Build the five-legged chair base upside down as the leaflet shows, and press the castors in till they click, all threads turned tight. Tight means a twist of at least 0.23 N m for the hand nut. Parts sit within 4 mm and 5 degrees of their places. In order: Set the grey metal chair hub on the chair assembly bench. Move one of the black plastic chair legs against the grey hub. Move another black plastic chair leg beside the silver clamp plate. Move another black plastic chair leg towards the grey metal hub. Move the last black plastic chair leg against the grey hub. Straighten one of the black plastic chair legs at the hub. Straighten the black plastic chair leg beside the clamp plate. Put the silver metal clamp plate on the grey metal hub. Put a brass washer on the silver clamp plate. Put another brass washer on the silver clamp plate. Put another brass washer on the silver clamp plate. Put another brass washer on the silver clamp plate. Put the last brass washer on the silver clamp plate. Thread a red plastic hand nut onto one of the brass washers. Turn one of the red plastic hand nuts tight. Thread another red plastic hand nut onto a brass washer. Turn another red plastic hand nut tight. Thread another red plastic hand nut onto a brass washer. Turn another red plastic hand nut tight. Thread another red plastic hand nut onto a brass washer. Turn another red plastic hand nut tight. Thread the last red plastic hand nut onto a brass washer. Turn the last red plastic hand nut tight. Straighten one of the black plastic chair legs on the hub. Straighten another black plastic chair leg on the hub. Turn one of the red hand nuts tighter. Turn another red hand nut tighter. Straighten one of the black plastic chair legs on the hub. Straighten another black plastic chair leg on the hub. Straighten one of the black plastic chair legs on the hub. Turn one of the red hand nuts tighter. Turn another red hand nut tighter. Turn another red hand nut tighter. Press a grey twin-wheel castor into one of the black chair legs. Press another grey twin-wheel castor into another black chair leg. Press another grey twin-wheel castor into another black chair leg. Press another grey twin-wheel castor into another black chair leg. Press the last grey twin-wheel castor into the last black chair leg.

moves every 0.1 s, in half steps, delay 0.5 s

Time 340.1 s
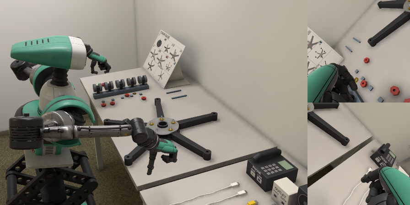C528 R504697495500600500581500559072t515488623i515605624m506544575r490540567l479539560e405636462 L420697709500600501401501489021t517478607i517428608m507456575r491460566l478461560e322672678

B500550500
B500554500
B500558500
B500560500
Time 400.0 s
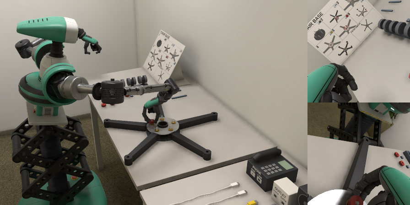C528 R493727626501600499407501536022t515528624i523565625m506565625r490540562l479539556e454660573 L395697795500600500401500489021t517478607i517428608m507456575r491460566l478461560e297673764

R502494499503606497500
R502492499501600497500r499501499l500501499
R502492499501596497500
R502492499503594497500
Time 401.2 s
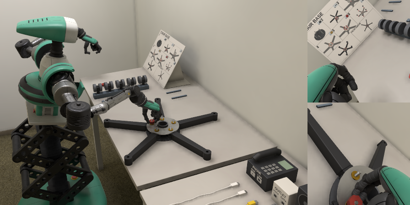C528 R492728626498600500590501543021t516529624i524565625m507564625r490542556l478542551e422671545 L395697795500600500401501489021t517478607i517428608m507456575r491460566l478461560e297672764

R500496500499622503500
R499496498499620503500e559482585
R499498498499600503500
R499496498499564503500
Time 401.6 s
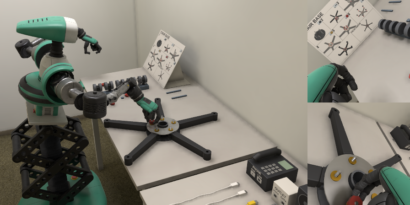C528 R492728626500600502590501456021t515528624i523564625m507564625r490542556l478542551e438664555 L395697795500600501401501489021t517478607i517428608m507456575r491460566l478461560e297672764

R499496498499536503500
R499498498499524503500
R499498498499522503500e504488511
R499498498499524503500
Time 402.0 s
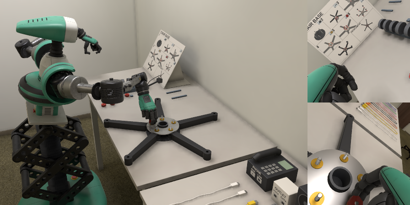C528 R492727626501600501526501403021t514528624i523564625m507564625r490542556l478542551e453659573 L395697795500600500401500489021t517478607i517428608m507456575r491460566l478461560e297672764

R499498498501524502500
R499498496501524502500e503492509
R497498499501524502500
R495502504499522503500e503458525
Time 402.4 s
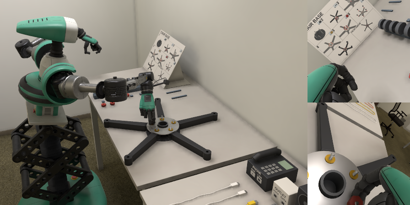C528 R492727626501600500499500400021t514528624i523564625m507564625r490542556l478542551e457659578 L395697795501600500401501489021t517478607i517428608m507456575r491460566l478461560e297672764

R496500500499520503500e497424537 Le497496499
R499498496e495440527
Re498478511
R499498496501502502500
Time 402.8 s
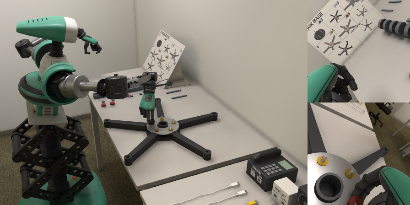C528 R492727626501600501484501401021t514528624i523564625m507564625r490542556l478542551e457658581 L395697795500600500401500489021t517478607i517428608m507456575r491460566l478461560e297672764

hold
R497498497500500500500t502517495i499492497m499492497
Rt501504499i500498499m500498499
Rt500499500i500501500m500501500
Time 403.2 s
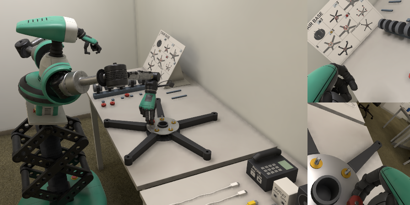C528 R492727626501600500471500404021t515528624i523564625m507564625r490542556l478542551e458647587 L395697796500600500401500489021t517478607i517428608m507456575r491460566l478461560e297672764

Ri500502500m500502500
Rt500499500i500503500m500503500
Ri500503500m500503500
R500500500t500496499i500505500m500506500r500499502l500499501
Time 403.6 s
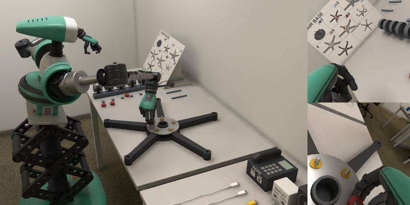C528 R492727626501600500470501405022t516527624i524564625m506563625r490542556l478542551e457647587 L395697796500600500401500489021t517478607i517428608m507456575r491460566l478461560e297672764

Rr500497503l500499504
Rt499498500m500504500r500499506l500499503
Rr500500504l501499505
R500498500500492500500r500499503l500500503
R503494501500466500500r500500502l500500503
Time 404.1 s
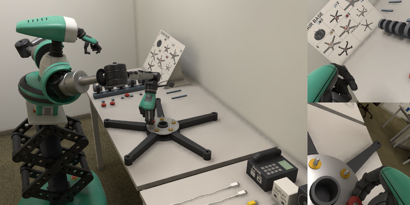C528 R492727626500600500470500405028t516524624i524567625m506566625r490542556l478542551e457647586 L395697795501600500401501489021t517478607i517428608m507456575r491460566l478461560e297672764

R505490502500438500500t500501500r500500502
R503490501499412498500r500500502
R500490500499394498500r500500502l501500501e471516434
R500490500499386498500e461540412
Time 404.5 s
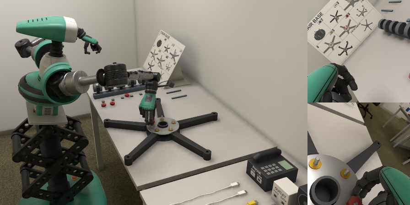C528 R492727626500600500470500405036t515521624i524571625m506572625r490540561l478540554e457647586 L395697795500600500401501489021t517478607i517428608m507456575r491460566l478461560e297672764

R502492499501386497500l500499501e449568397
R503492501501388497500l500499501e435576394
R501492497499388496500
R499496496499386496500
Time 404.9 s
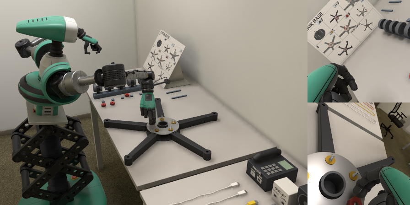C528 R493726626500600500511500401035t515522624i524571625m506572625r490540564l478540558e455645582 L395697796500600500401501489021t517478607i517428608m507456575r491460566l478461560e297672764

R499496498499388498500
R499500498499392498500
R499500498499396498500
R501502497500402500500
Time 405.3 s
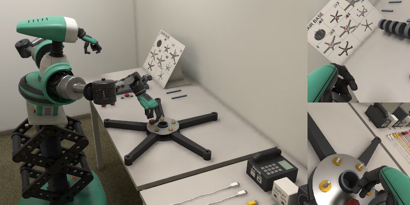C528 R493724626499600501581501441035t515522624i524571625m506572625r490540566l478539559e445657562 L395697795501600500401501489021t517478607i517428608m507456575r491460566l478461560e297672764

R502504499500406500500
R502504499501408502500
R502506499501406502500
R500506500501404502500
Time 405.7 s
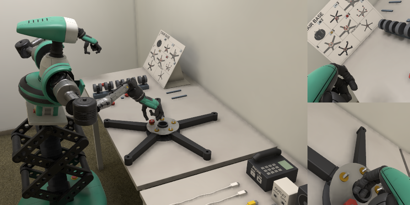C528 R493724626499600499600501509035t515522624i524571625m506572625r490540566l479539560e427669548 L395697795501600500401501489021t517478607i517428608m507456575r491460566l478461560e297673764

R500510500501400504500
R501510502501402504500
R501506504503434501500
hold
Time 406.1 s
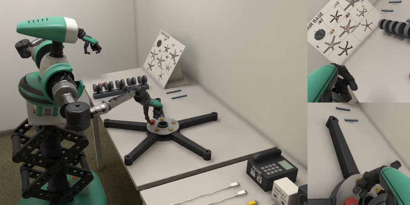C528 R493725626500600498569501572035t515522624i524571625m506572625r490540566l479539560e422671545 L395697795501600500401501489021t517478607i517428608m507456575r491460566l478461560e297673764

hold
hold
R497502499t500502500i500499500m500497500
R497504497501500502500t500508500i500493500m500492500
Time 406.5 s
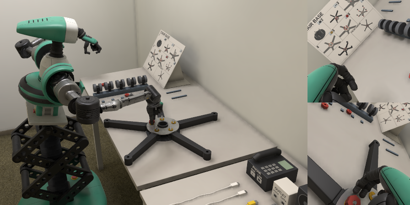C528 R493727626500600499497501600035t515522624i524571625m506572625r490540566l479539560e433667551 L395697795501600500401501489021t517478607i517428608m507456575r491460566l478461560e297673764

R497504497t500502500i500500501m500499500
R497502499500506500500t501510498i499496499m500496498r500501499l500500498
R498500501500528500500t500503500i500497500m500499500r500500501l501500500
R500498500500552500500t500498500i500495500m500501500r500500501
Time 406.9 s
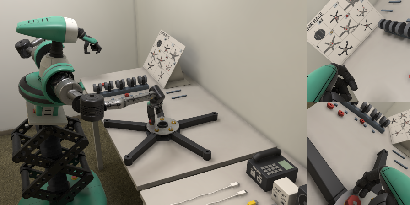C528 R493727626500600500486500599035t515522624i524571625m506572625r490540566l479539560e435666553 L395697795501600500401501489021t517478607i517428608m507456575r491460566l478461560e297673764

R499498498502576499500t501503500i500499500m500499500
R499498498502590499500t502514496i499496498m500494497r500500497l500500498
R502496499502594499500t502518495i499493497m499491497
R503496501502592499500t501518494i498490497m499490496r500500497l501500497
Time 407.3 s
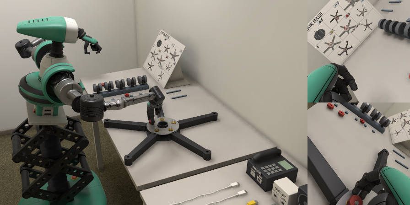C528 R493727626499600500486500599027t515526624i524569626m506568625r490540566l479539560e434667552 L395697795500600500401501489021t517478607i517428608m507456575r491460566l478461560e297673764

R503496501501592497500t501519493i498489497m499489496r500500497l501501497
R503496501501592497500t501521493r500500497
R502494499502592499500r500500497l500500498
R502496499502598499500r500500497l500500498
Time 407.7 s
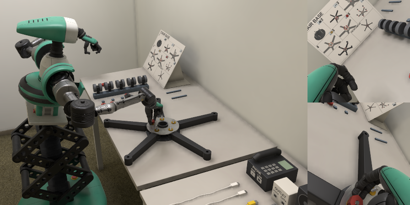C528 R492728626499600500536500593024t515529624i524567625m507568625r490540566l479539559e425670547 L395697796501600500401501489021t517478607i517428608m507456575r491460566l478461560e297673764

R503496501502606499500e574468539
R503496501502610499500r500501498l500501498e592456558
R502498499502610499500
R501500497501610502500e591460584
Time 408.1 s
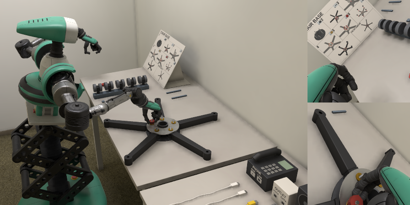C528 R492728626499600500586501551021t515530624i524566625m505566624r490540561l479540555e421671545 L395697795501600500401501489021t517478607i517428608m507456575r491460566l478461560e297673764

R501500497499610503500m501491497r499501498l500501499
R500500496499610503500
R500500496500610504500
R499502496500610504500r500502499e541498566
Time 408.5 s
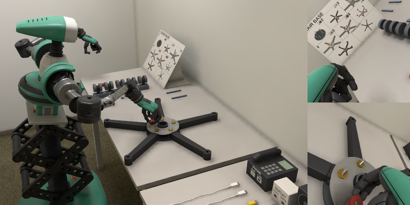C528 R492728626500600501598501479021t515530624i524565625m505566624r490540558l479540553e435666552 L395697795501600501401501489021t517478607i517428608m507456575r491460566l478461560e297672764

R497502497500602504500e530484557
R497502497499566503500
hold
hold
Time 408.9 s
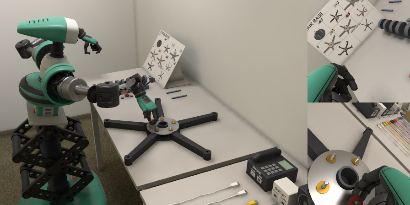C528 R492728626502600501554500416021t515530624i524565625m506566624r490541557l478541551e451660569 L395697796500600500401501489021t517478607i517428608m507456575r491460566l478461560e297673764

hold
Rt501511497i499495499m500495499
Rt500501500i500500501m500499500
Rt500499500i500501500m500501500
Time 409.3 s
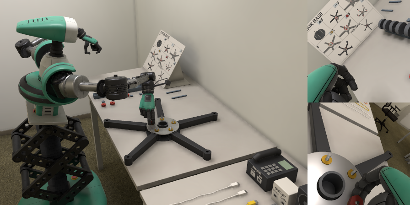C528 R492727626501600500493500400021t514530624i524565625m506566624r490543556l478542551e457658580 L395697796500600500401501489021t517478607i517428608m507456575r491460566l478461560e297672764

Rt500499500i500502500m500502500
Rt500499500i500502500m500503500
Rt500498500i500503500m500503500
Rt500493500i500505500m500505500r500499504l500499502
Rt501493500l500498505
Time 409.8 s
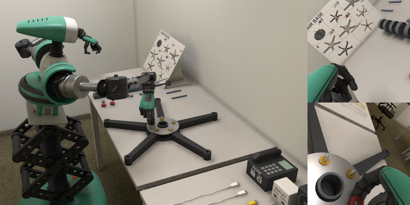C528 R492727626501600499488499401024t514528624i524566626m506566625r490543556l478542551e457658580 L395697796500600500401501489021t517478607i517428608m507456575r491460566l478461560e297672764

Rt501496500r500498507l500499504
hold
Ri499501500r500500503l501500502
Rr500500502
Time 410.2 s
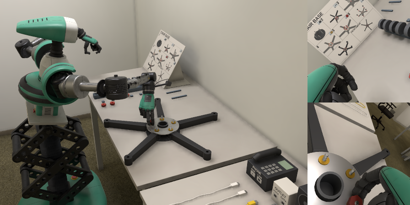C528 R492728626501600499488499401028t514526624i524568625m506569625r490543556l478542551e457658580 L395697795500600500401501489021t517478607i517428608m507456575r491460566l478461560e297672764

R500492500r500500502l500500502e497488499
R500476500l500500502e497474503
R500462500r500499501e493468498
R499456498e492470496
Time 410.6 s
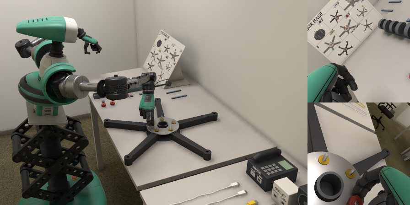C528 R492728626501600499488499401038t515520624i524573625m506573625r490541563l478540556e457658580 L395697795501600500401501489021t517478607i517428608m507456575r491460566l478461560e297672764

R499454498l500499501e491470499 Le500500500
R499462498e495476504
R500474500e496486500
R500488500l501500500e497494499
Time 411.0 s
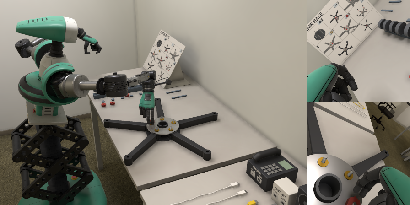C528 R492725626501600500488500401039t515520624i523573625m506573625r490541565l478540558e457656581 L395697795500600500401501489021t517478607i517428608m507456575r491460566l478461560e297672764

Re501500502
hold
hold
R501500525500484500500t500497500i500504500m500504500
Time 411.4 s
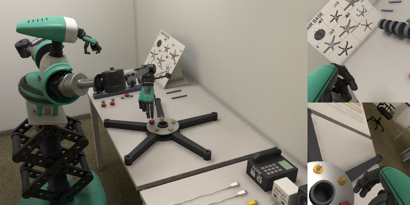C528 R492717625501600500488500401039t515520624i523573625m506573625r490540566l478539560e455650580 L395697795500600500401501489021t517478607i517428608m507456575r491460566l478461560e297672764

R503502554500466500500
R505506583500448500500
R504508599500436500500e518486561
R503506607500430500500e515482565
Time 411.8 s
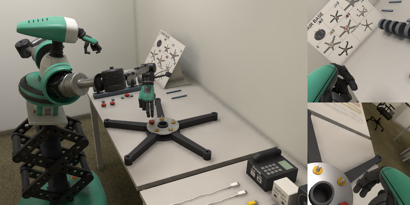C528 R492715626501600500488500401039t515520624i523573625m506573625r490540566l479539560e455649580 L395697795501600500401501489021t517478607i517428608m507456575r491460566l478461560e297672764

R504506609502428499500
R504506609502428499500
R503508607502428499500
R500506604502428499500e504494545
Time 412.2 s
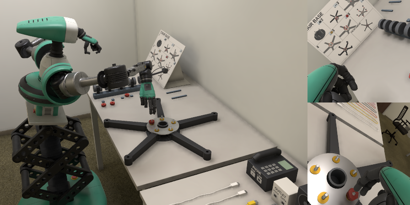C528 R493716638500600500516500401045t515517624i523577625m506577625r490540566l479539560e458648587 L395697795500600500401501489021t517478607i517428608m507456575r491460566l478461560e297672764

R494506600502428499500e502494540
R486506595501428497500e503500531
R480506590501428497500e502502523
R473506584502428499500e502500516
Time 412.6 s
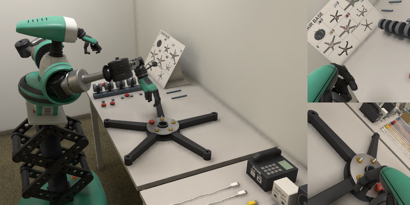C528 R494718661500600500563500422045t515517624i523577625m506577625r490540566l479539560e461646600 L395697795500600500401501489021t517478607i517428608m507456575r491460566l478461560e297672764

R470506579502428499500e502500510
R463506573504428499500e501506502
R455506570502426499500e502504499
R449504564502426499500e501506504
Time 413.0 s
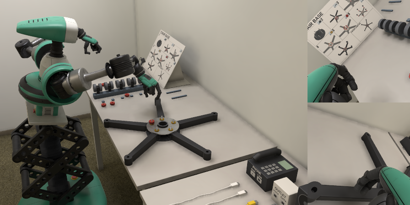C528 R493719682500600499593500464045t515517624i523577625m506577625r490540566l479539560e462646609 L395697796500600500401501489021t517478607i517428608m507456575r491460566l478461560e297672764

R445506559502428499500e503508501
R439506554503428501500e504512499
R433506550503428501500e503512503
R433506548502428499500e503510508
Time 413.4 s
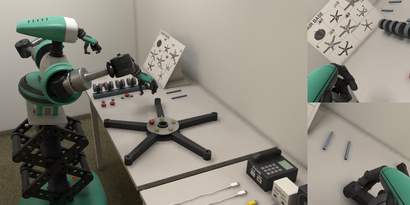C528 R486721698500600500599500516045t515517624i523577625m506577625r490540566l479539560e462646613 L395697796501600500401501489021t517478607i517428608m507456575r491460566l478461560e297672764

R432506546502428499500e503512514
R434506546503430501500e501510521
R439504544503436501500
R451502535503448501500
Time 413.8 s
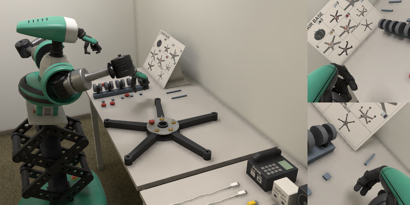C528 R475723711500600499577501564045t515517624i523577625m506577625r490540566l479539560e462648614 L395697795500600500401501489021t517478607i517428608m507456575r491460566l478461560e297672764

R467504525503462501500
R483500513502480499500
R493500505500494500500
hold
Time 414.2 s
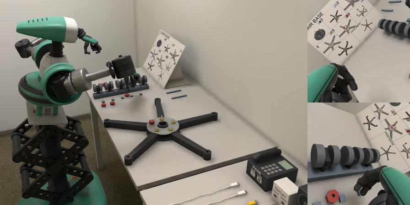C528 R462724720500600499541501591045t515517624i523577625m506577625r490540566l479539560e463650618 L395697795500600500401501489021t517478607i517428608m507456575r491460566l478461560e297672764

hold
R504518499t500503500i500497500m500498500
R506538498t500504500i500498500m500499500
R506550500t501512498i500495499m500495499r500501498l500500498
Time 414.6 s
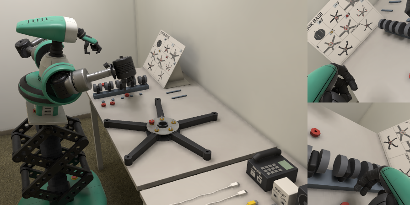C528 R455725726500600500513500599045t515517624i523577625m506577625r490540566l479539560e463652622 L395697795500600500401500489021t517478607i517428608m507456575r491460566l478461560e297672764

R506550500t500501500i500499500m500500501r500501500l500500501e503524509
R504542500t500507499i500495500m500496500r500500499l500500499e502516510
R500530500t499495501i500501501m500500501r500500501l500500501
R500514500i500501500
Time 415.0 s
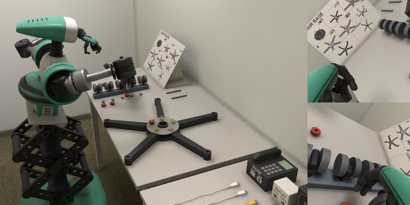C528 R455728726500600500514500599043t515519624i523576625m506576625r490540566l479539560e463653622 L395697795501600500401501489021t517478607i517428608m507456575r491460566l478461560e297672764

Rm500501500r500500501
hold
hold
Rt501503500i500498500m500497500
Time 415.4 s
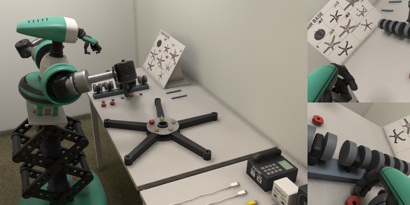C528 R456737726500600500514500599032t515526624i523572625m506573625r490540565l479539559e464658624 L395697795500600500401501489021t517478607i517428608m507456575r491460566l478461560e297672764

Rt501506500i500496500m500495500
Ri500496500
Rt500504500i500496500m500495500
Rt500504500i500496500m500495500
Rt500504500i500496500m500495500
Rt500499500i500495500m500499500
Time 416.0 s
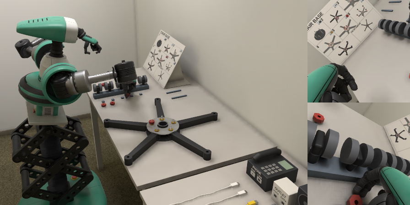C528 R456738726500600500514500599037t515521624i523573625m506573625r490540566l479539560e464659624 L395697795501600500401501489021t517478607i517428608m507456575r491460566l478461560e297672764

Rt500505499i500498500m500498499
Rt501514496i499496498m500494497r500500498l500500498
Rt502522493i499493497m500491496r500500497l501500497
Rt502521493i499491497r500500497
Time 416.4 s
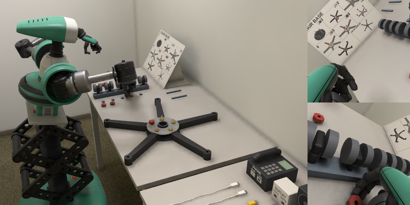C528 R456738726500600500514500599026t515527624i523568625m506567625r490540566l479539560e464659624 L395697795500600500401501489021t517478607i517428608m507456575r491460566l478461560e297672764

Ri499490498m499490497r500500497l501501497
Rr500500497
Ri498489497r500500497l500500498
Rm500490496r500500497l500500498
